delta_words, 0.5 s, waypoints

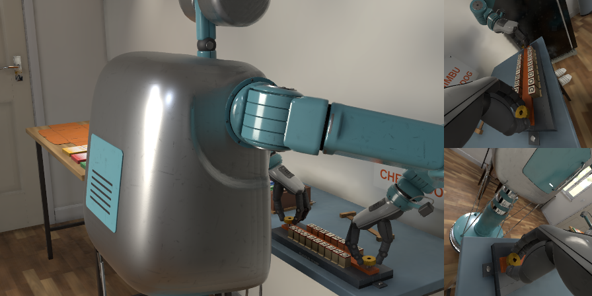R 308 538 1140, 0 100 0, -96 0 27, 22, tips 15 28 124, 24 65 126, 6 65 125. L 163 538 1392, 0 100 0, -86 0 51, 23, tips 15 -27 124, 24 -64 125, 6 -65 125. Base. Camera 589, -1 24 97, 100 3 0

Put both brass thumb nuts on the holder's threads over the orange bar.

R down 3 cw 4 close 15t501512497i499493498m500496499 L down 3 cw 4 close 15t501488497i499506499m500505498 B500500500
